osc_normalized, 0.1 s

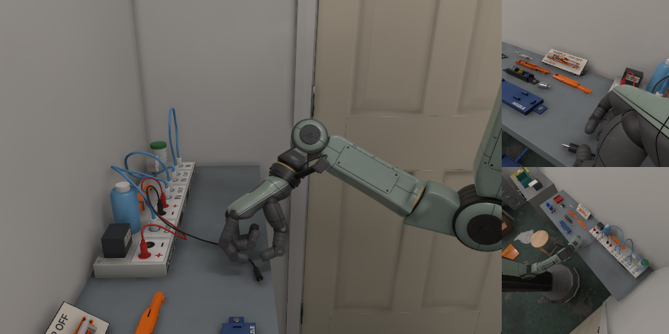R 445 242 25, -27 34 -90, 73 68 4, 9, tips 22 36 129, 23 77 131, 8 52 90, -14 49 80. Base. Camera 106 768 467, 51 -77 -37, -84 -55 0

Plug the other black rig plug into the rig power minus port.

[-0.010, 0.002, -0.004, -0.009, 0.000, 0.028, 0.84, 0.000, 0.000, 0.000, 0.000, 0.000, 0.000, 0.000, 0.000, 0.000, 0.000, 0.000, 0.000, 0.000, 0.000, 0.000]
